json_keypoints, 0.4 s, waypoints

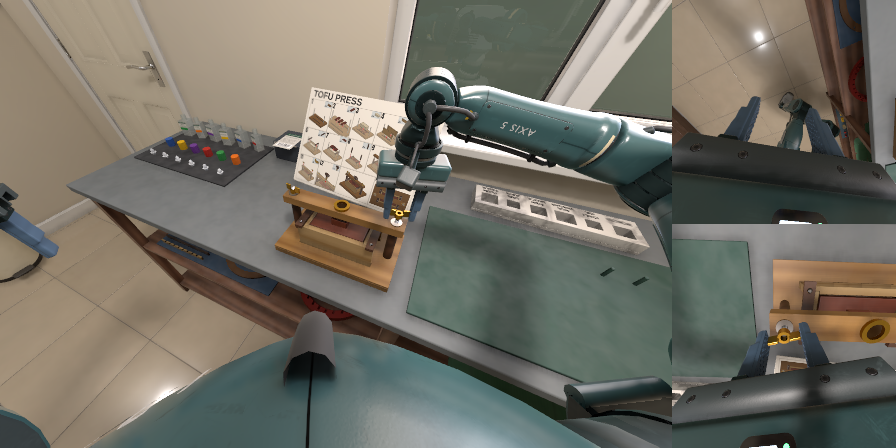R 425 -159 169, -2 0 -100, 23 97 0, 39. L 328 429 218, -1 -1 -100, 42 -91 0, 60. Base. Camera 109 -6 477, 69 -6 -72, -8 -100 0
{"right": {"points": [426.9, -159.4, 289.3, 418.3, -187.8, 169.3, 431.9, -130.6, 169.2]}, "left": {"points": [328.7, 430.2, 338.1, 345.0, 393.3, 218.3, 311.2, 465.4, 217.9]}, "base": [0.0, 0.0, 0.000]}

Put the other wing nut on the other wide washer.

{"right": {"points": [427.6, -158.8, 285.4, 420.5, -182.6, 165.4, 431.9, -135.2, 165.3]}, "left": {"points": [329.0, 429.9, 338.1, 345.2, 393.1, 218.2, 311.5, 465.1, 217.9]}, "base": [-0.1, -0.2, 0.000]}
